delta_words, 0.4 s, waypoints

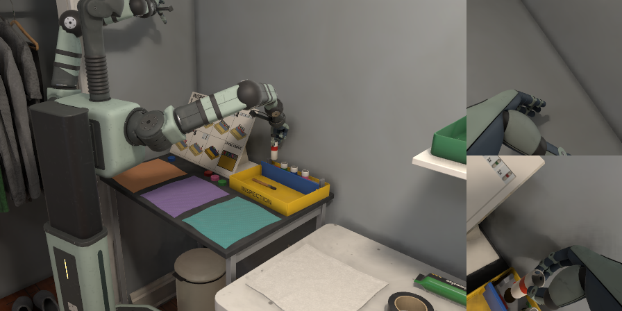R 168 606 1619, -13 99 8, 57 1 82, 17, tips 13 24 104, 20 54 105, 6 52 104, -8 36 47. L -282 127 1844, 26 58 77, 19 75 -63, 80, tips 12 7 104, 18 -85 106, 3 -86 105, -11 -86 102. Base. Camera 757, 0 38 93, 100 0 0

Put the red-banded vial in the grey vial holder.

R right 6 down 34 away 2 ccw 1 close 15t502510498i498492498m500498499r500499501 L left 1 tipaway 0 close 1t500500500i500500499m500500500r500500500 B500500500
